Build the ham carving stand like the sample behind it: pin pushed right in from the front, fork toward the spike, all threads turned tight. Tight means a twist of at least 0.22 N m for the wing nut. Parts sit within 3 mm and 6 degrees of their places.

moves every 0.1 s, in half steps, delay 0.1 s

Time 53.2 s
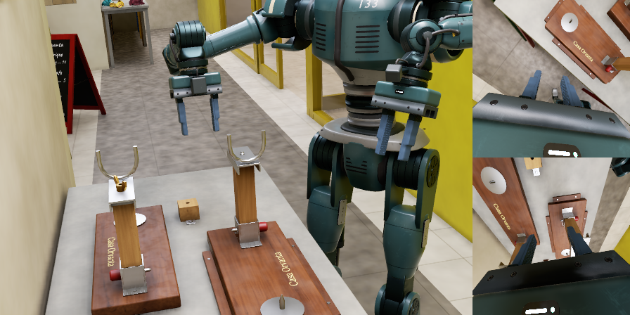C520 R470600568505598481594502533053e457570652 L566596499473593477436500577040e656540518

R411540568509488504500
R412544566509488504500
R412546564507488503500
R412550564507486505500e501490547
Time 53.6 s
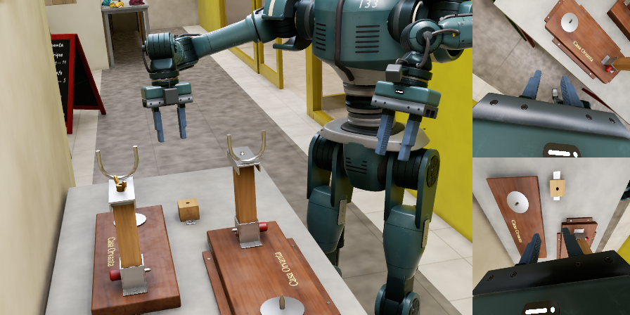C520 R451609582503599487591503542044e457569665 L566596499473593477436500577040e656540518

R414550563507486505500
R416552563507488503500
R416556563507488503500
R417558561507488503500
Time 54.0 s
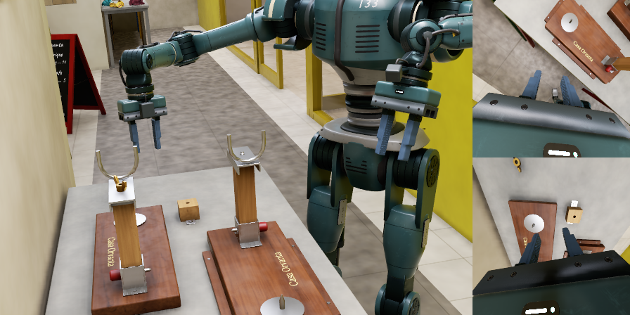C520 R433620596502600492587502550044e457568671 L566596499473593477436500577040e656540518

R419560558509488504500
R419564558509488504500
R424568554507488503500
R431574550504492503500
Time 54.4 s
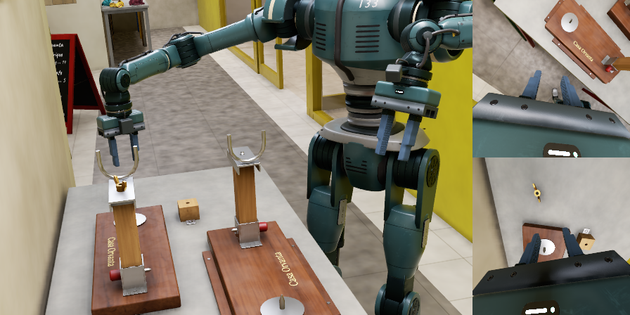C520 R416633608501600498582500558044e458571671 L566596499473593477436500577040e656540518

R439574543504496503500
R460564529502498500500
R479548512
R494528501
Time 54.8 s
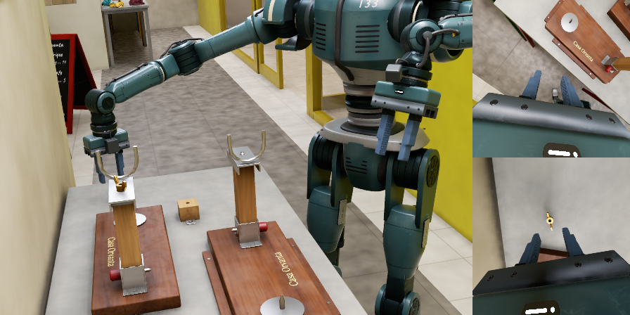C520 R406647616501600500580499560044e459575666 L566596499473593477436500577040e656540518

R500514498
R500506498
hold
hold
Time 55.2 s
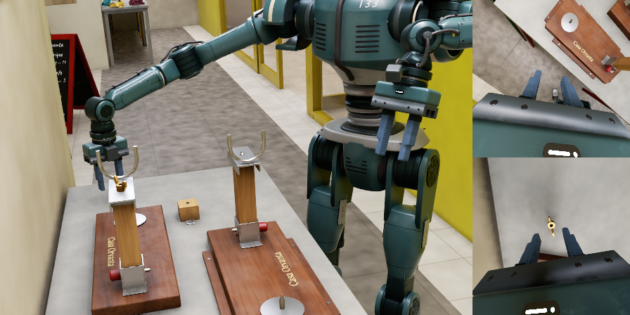C520 R405650616500600500580500560044e459576665 L566596499473593477436500577040e656540518

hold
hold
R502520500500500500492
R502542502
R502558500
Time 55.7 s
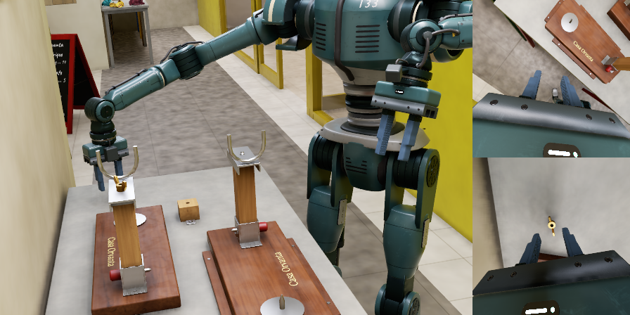C520 R405654616500600500580500560036e460578663 L566596499473593477436500577040e656540518

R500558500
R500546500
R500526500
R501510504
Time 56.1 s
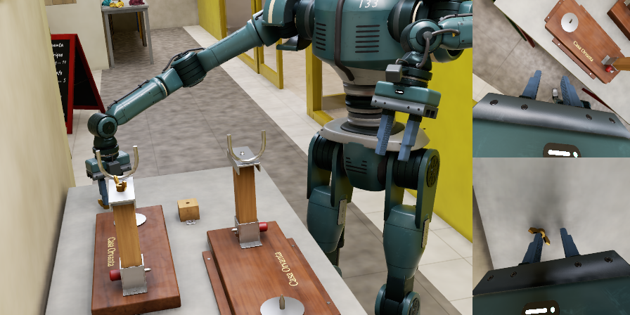C520 R405660616500600499580501560036e461581661 L566596499473593477436500577040e656540518

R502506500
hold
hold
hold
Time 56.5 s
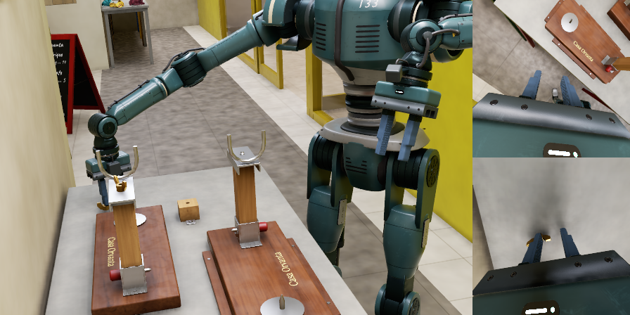C520 R405661616500600500580500560036e461581660 L566596499473593477436500577040e656540518

R500486500
R500472500500502498500
R496466497500518500500
R497470495500538500508
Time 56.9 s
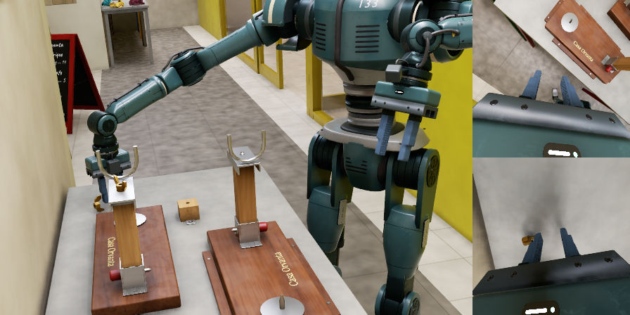C520 R405657616501600500581500559036e460579662 L566596499473593477436500577040e656540518

R493480493500558500500
R491488492500572500500
R492492490500578500500
R490490490500578500500
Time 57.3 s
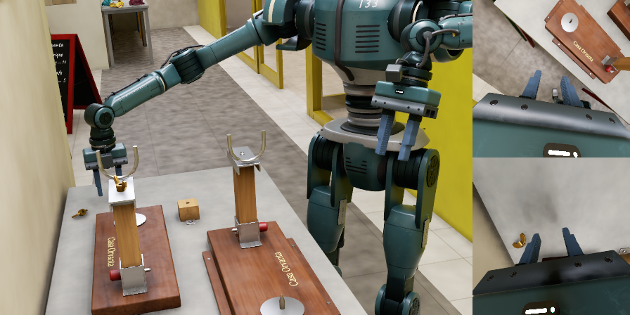C520 R404653614500600500599500512044e460579660 L566596499473593477436500577040e656540518

R490490490500580500500
R490492490500580498500
R491492492502580498500
R491492492502576500500
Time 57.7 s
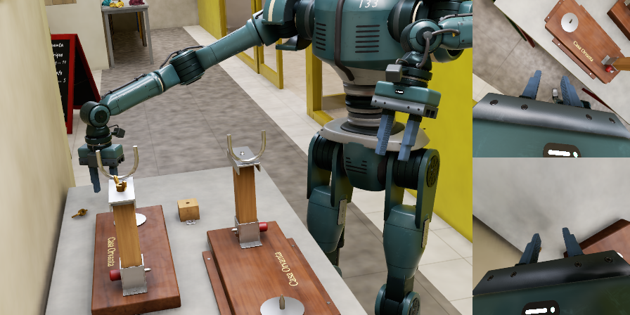C520 R402652612501600500593499463044e460579655 L566596499473593477436500577040e656540518

R491492492500568500500
R493494495500556500500
R497496495500536500500e497492493
R498498498500520500500
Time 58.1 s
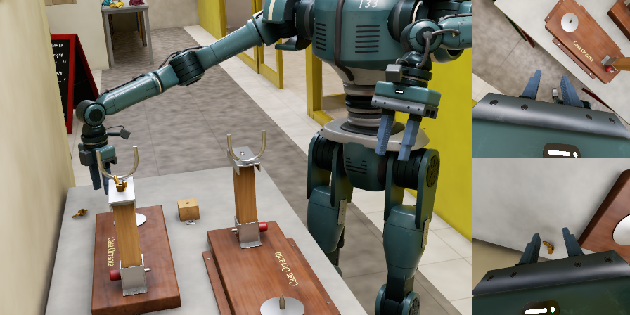C520 R400650611501600500567500426044e460578653 L566596499473593477436500577040e656540518

hold
R500500500500502500500
R500500500
hold
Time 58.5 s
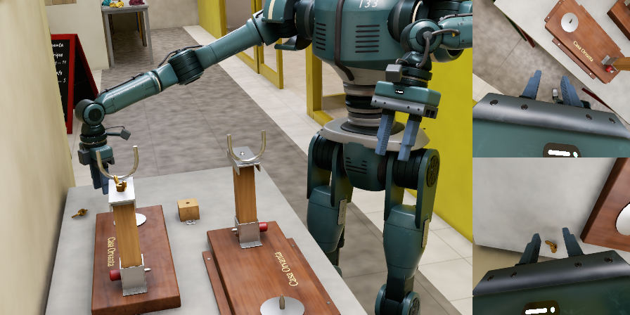C520 R400650611501600500563500422044e460578653 L566596499473593477436500577040e656540518

hold
L500502500
R500498500e499504506 L500506500e500506500
Re496510509 L500514500e500514500
Re496514511 L500520500e500522500
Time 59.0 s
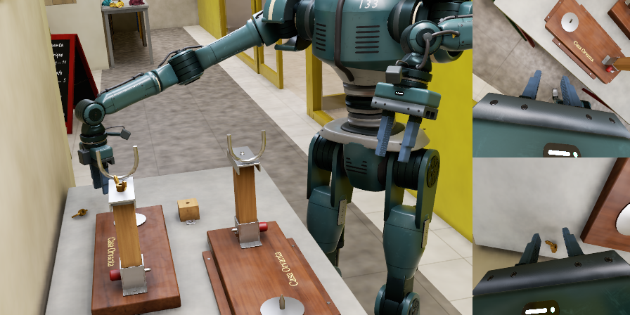C520 R400650611501600500563500422044e459579654 L566597499473593477436500576040e656541518

Re495518513 L500526500e500528500
Re495520513 L500532500e500534500
Re495524515 L500538500e500538500
Re493526513 L500540500e500540500
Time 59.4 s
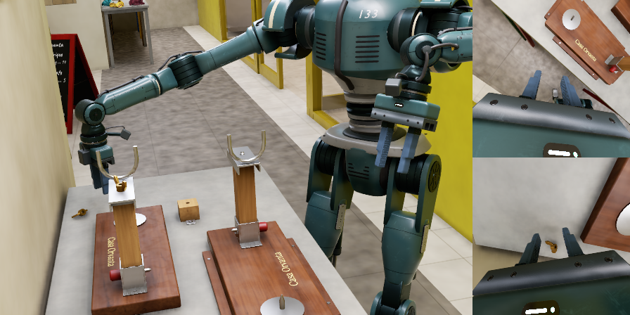C520 R400650611501600500563500422044e458583656 L566604499473593477436500577040e656548518

Re493528513 L500542500e500542500
Re494526511 L500540500e500542500
Re496526509 L500540500e500542500
Re497526507 L500540500e500540500
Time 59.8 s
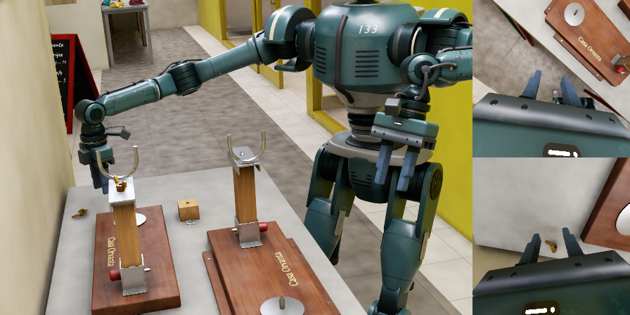C520 R400650611501600500563500422044e457588659 L566612499473593477436500577040e656557518

Re497524506 L500538500e500538500
Re497520506 L500530500e500532500
R500502500e497516504 L500524500e500526500
R500502500e498512502 L500518500e500518500
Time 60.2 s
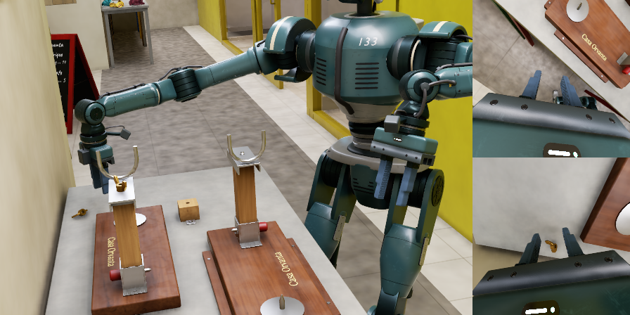C520 R400650611501600500563500422044e457593660 L566619499473593477436500577040e656564518

Re498508500 L500512500e500510500
hold
hold
hold
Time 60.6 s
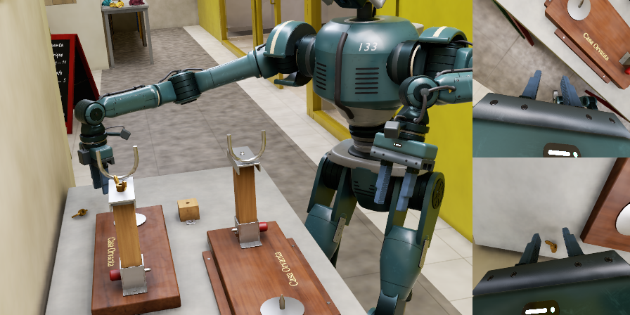C520 R400650611501600500563500422044e456594660 L566620499473593477436500577040e656565518

hold
R495502493503484505528
R490502488508466510500
R487502483514442513500
R485502483521422516500
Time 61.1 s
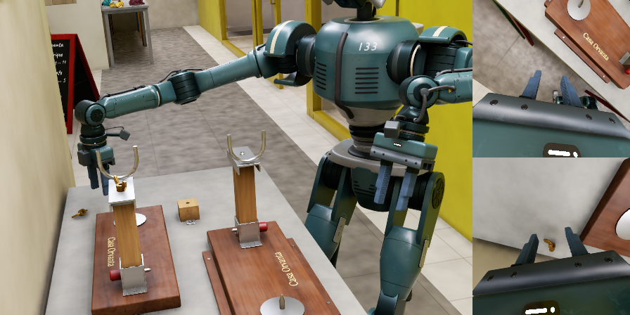C520 R399650609496600504574505433062e456594658 L566620499473593477436500577040e656565518

R485502483527410518500
R483500482532408514500
R483500482537408511500
R483502482541410510500
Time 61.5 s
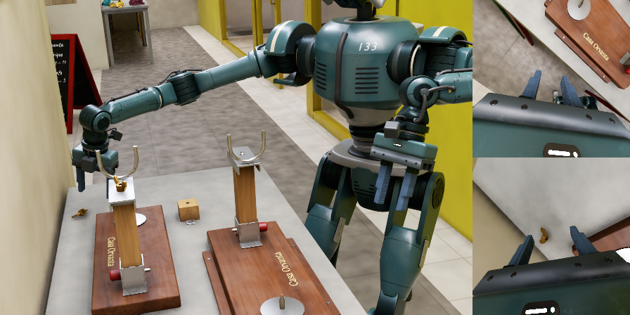C520 R395650606479596516597522493072e456593653 L566620499473593477436500577040e656565518

R483502484546412507500e500492469
R483500484550414504500e501490465
R483500484551420500500
R485504485547432497500
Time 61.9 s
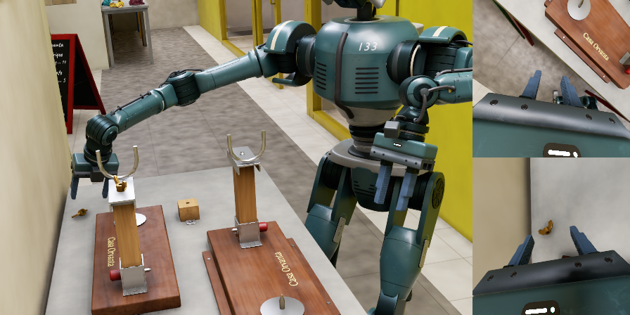C520 R392650602461588528580517558072e457592646 L566621499473593477436500577040e656565518

R484508489533454498500
R485512495516476499500
R489512502506492499500
R496510501
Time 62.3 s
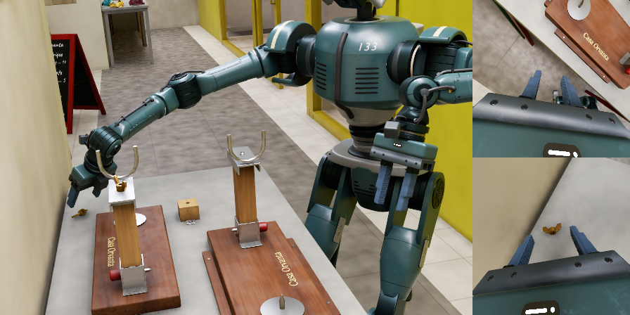C520 R388652600453582533559501581072e458592641 L566620499473593477436500577040e656565518

hold
hold
hold
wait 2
R490514508500500500494
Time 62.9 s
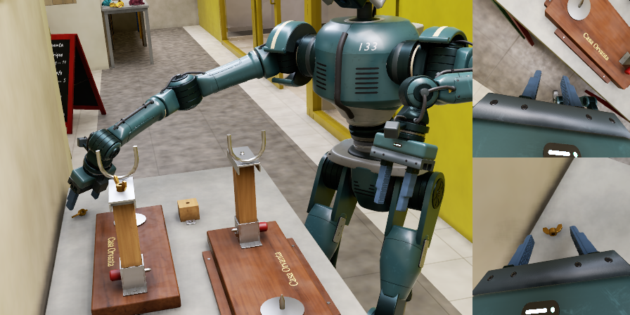C520 R388653601453582534559501580072e458593641 L566621499473593477436500577040e656565518

R483530515
R478542518
R477542516
R481532515
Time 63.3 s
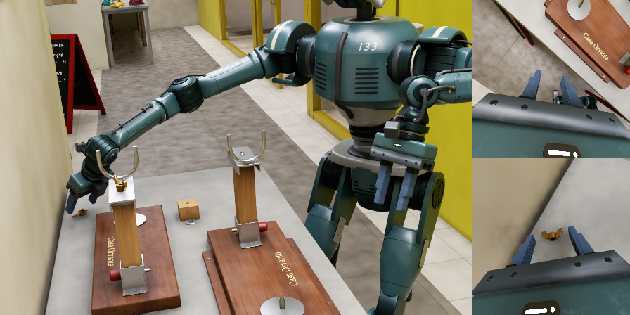C520 R385659603453582534559501580066e460596638 L566621499473593477436500577040e656565518

R488520508
hold
hold
hold
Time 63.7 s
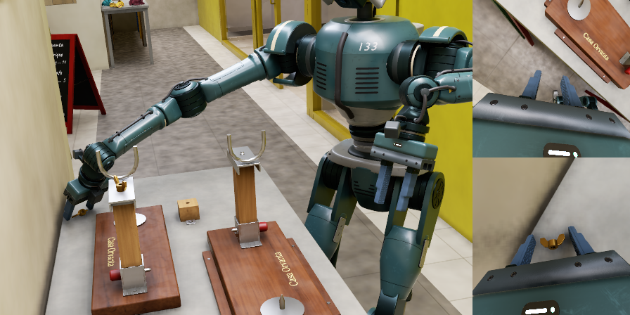C520 R383662605453582534559501580066e461597636 L566620499473593477436500577040e656565518

R500504500500502500460
R500504500500502500460
R500504500500500500460
R498502498498498502460
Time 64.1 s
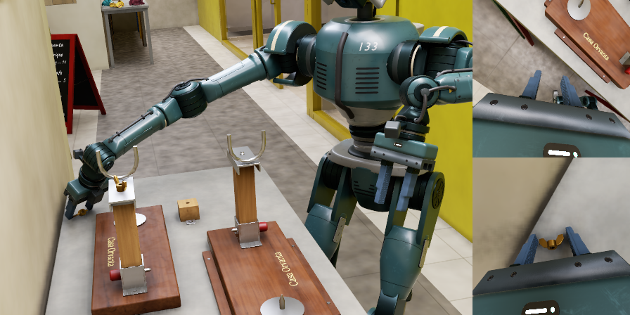C520 R383663605454582535560500580048e461597635 L566620499473593477436500577040e656565518

R498502498498500502460
R498504500500500500490
R498504500500500500490
R498504500498500500490
